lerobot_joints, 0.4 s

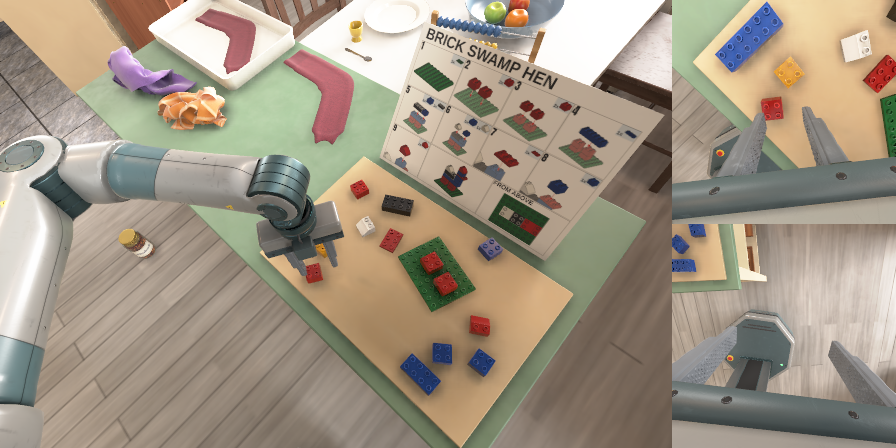R joints 113 37 -85 122 -64 96 -93, 449 -140 1128, 0 0 -100, 0 -100 0, 128. L joints 82 72 -87 118 -95 86 -66, 494 422 888, 1 0 -100, 93 -36 1, 51. Torso joints 679. Camera 444 119 1532, 17 47 -86, 82 -56 -15
{"right_j1.pos": 113.0, "right_j2.pos": 37.3, "right_j3.pos": -84.6, "right_j4.pos": 122.4, "right_j5.pos": -64.1, "right_j6.pos": 96.1, "right_j7.pos": -92.6, "right_grip.pos": 100, "left_j1.pos": 81.6, "left_j2.pos": 72.3, "left_j3.pos": -87.4, "left_j4.pos": 117.6, "left_j5.pos": -95.1, "left_j6.pos": 86.0, "left_j7.pos": -65.8, "left_grip.pos": 39, "t1.pos": 678.8}

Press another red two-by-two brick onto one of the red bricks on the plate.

{"right_j1.pos": 113.0, "right_j2.pos": 37.3, "right_j3.pos": -84.6, "right_j4.pos": 122.4, "right_j5.pos": -64.2, "right_j6.pos": 96.1, "right_j7.pos": -92.6, "right_grip.pos": 100, "left_j1.pos": 80.2, "left_j2.pos": 74.9, "left_j3.pos": -87.8, "left_j4.pos": 119.4, "left_j5.pos": -96.0, "left_j6.pos": 84.7, "left_j7.pos": -67.6, "left_grip.pos": 39, "t1.pos": 678.8}
